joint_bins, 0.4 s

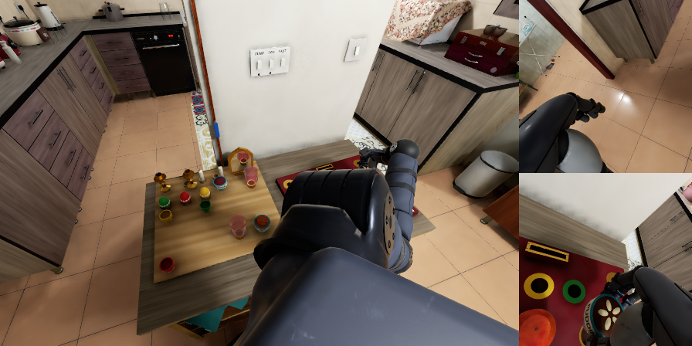R joints -29 24 94 80 42 -70 -21, -8 -770 123, 0 1 -100, 41 -91 -1, 51, tips 15 13 124, 22 79 125, 4 80 126, -12 73 121, -28 75 110. L joints 60 92 -67 141 52 -69 69, 399 340 297, 0 0 -100, -98 -20 0, 96, tips 15 12 123, 21 -106 124, 4 -106 125, -13 -107 122, -28 -104 102. Torso joints 815. Base. Head -61 47. Camera 88 -70 726, 33 -60 -73, -88 -48 0

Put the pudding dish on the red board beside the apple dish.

135 130 133 91 125 155 110 97 126 128 128 128 128 128 128 128 128 128 128 128 128 128 128 128 128 128 128 127 129 128 255 128 128 128 128 128 128 128 128 128 128 128 128 128 128 128 129 128 128 128 128 128
